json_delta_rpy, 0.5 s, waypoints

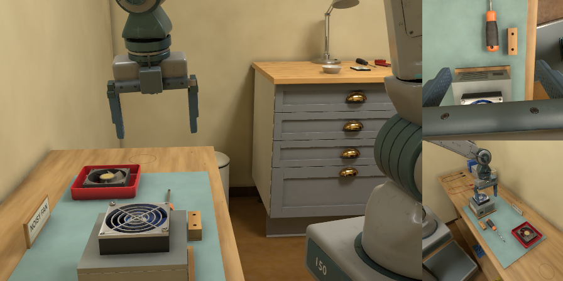R 406 -222 220, -8 -17 -98, -98 18 5, 110. Camera 504 438 408, -27 -91 -30, -96 28 0

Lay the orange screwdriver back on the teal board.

{"done": true}
